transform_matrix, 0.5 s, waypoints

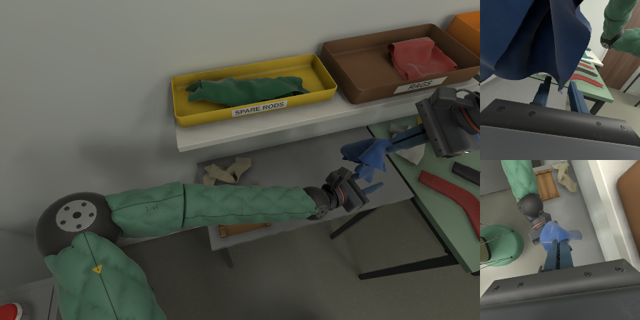R 627 -164 340, 26 41 -88, 97 -10 23, 3. L 625 -209 158, 17 -98 -10, -98 -18 0, 34. Base. Camera 417 211 748, 52 -9 -85, -21 -98 -3
right matrix: -0.004 0.966 0.257 0.627 0.907 -0.105 0.409 -0.164 0.422 0.235 -0.876 0.340; gripper: 0.003
left matrix: 0.015 -0.985 0.174 0.625 -0.101 -0.175 -0.979 -0.209 0.995 -0.003 -0.102 0.158; gripper: 0.034
base: 0.000 0.000 0.000

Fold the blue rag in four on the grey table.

right matrix: 0.004 0.966 0.260 0.627 0.906 -0.113 0.407 -0.163 0.423 0.234 -0.876 0.340; gripper: 0.006
left gripper: 0.024
